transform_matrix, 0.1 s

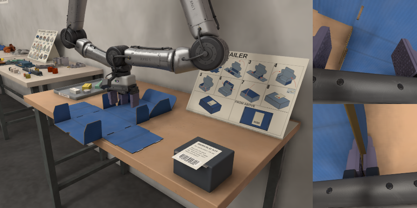R -21 -104 17, 0 1 -100, 0 -100 -1, 2. L 129 101 102, 0 8 -100, 21 -97 -8, 94. Base. Camera 658 810 409, -66 -67 -34, -71 70 0
right matrix: 1.000 -0.002 -0.001 -0.021 -0.002 -1.000 0.006 -0.104 -0.001 -0.006 -1.000 0.017; gripper: 0.002
left matrix: 0.977 0.215 -0.001 0.129 0.214 -0.974 0.078 0.101 0.016 -0.076 -0.997 0.102; gripper: 0.094
base: 0.000 0.000 0.000

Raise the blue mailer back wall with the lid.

right matrix: 1.000 -0.001 -0.001 -0.022 -0.001 -1.000 0.003 -0.104 -0.001 -0.003 -1.000 0.012; gripper: 0.003
left matrix: 0.998 0.064 -0.003 0.167 0.064 -0.992 0.106 0.104 0.004 -0.106 -0.994 0.078
